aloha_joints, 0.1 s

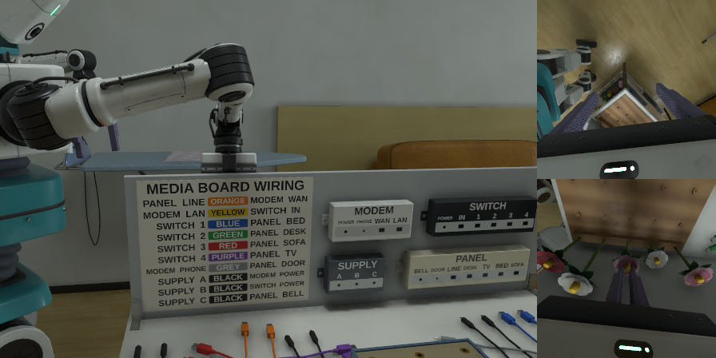R joints 112 44 -124 99 -76 89 1, 417 -304 197, -22 -24 -94, 74 -67 -1, 13. L joints 112 59 -95 121 109 -88 -10, 380 205 314, 5 -14 -99, 95 30 0, 128. Torso joints 400. Base. Camera -272 -1004 538, 74 63 -23, 65 -76 2
[1.960, 1.032, -1.653, 2.112, 1.897, -1.535, -0.174, 1.00, 1.947, 0.760, -2.159, 1.733, -1.330, 1.552, 0.017, 0.10, 0.400, 0.000, 0.000, 0.000]

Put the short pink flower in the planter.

[1.961, 1.032, -1.653, 2.112, 1.897, -1.535, -0.174, 1.00, 1.950, 0.729, -2.141, 1.701, -1.308, 1.572, 0.015, 0.00, 0.400, 0.000, 0.000, 0.000]
